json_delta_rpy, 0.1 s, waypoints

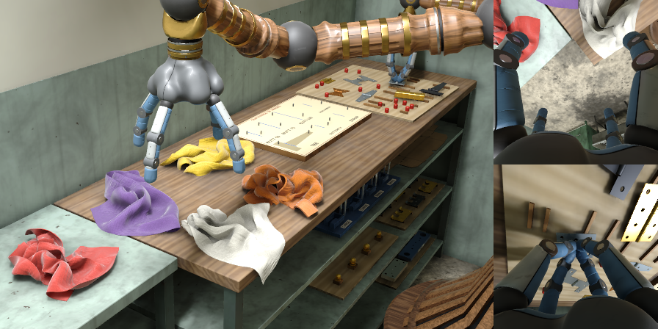R 521 -581 37, 0 14 -99, 52 85 12, 3, tips 0 -10 179, 11 0 180, -1 12 179, -12 0 179. L 520 798 260, 0 0 -100, 0 -100 0, 195, tips 0 110 179, 110 0 179, 0 -110 179, -110 0 179. Base. Camera -95 1694 746, 43 -79 -43, -87 -49 2

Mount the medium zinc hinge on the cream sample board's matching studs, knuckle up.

{"right": {"position": {"x": 0.2, "y": 0.0, "z": 8.1}, "rotation": {"roll": -0.2, "pitch": -0.1, "yaw": -0.2}, "grip": 0.00, "thumb": {"thumb_x": 0.0, "thumb_y": 5.4, "thumb_z": -2.7}, "index": {"index_x": -9.2, "index_y": -0.2, "index_z": -4.8}, "middle": {"middle_x": 0.9, "middle_y": -8.7, "middle_z": -4.6}, "ring": {"ring_x": 7.7, "ring_y": -0.1, "ring_z": -4.1}}, "left": {"position": {"x": -0.3, "y": 0.2, "z": 0.0}, "rotation": {"roll": 0.0, "pitch": -0.1, "yaw": 0.0}}, "base": {"forward": 0.3, "left": 0.2, "turn_left": 0.0}}
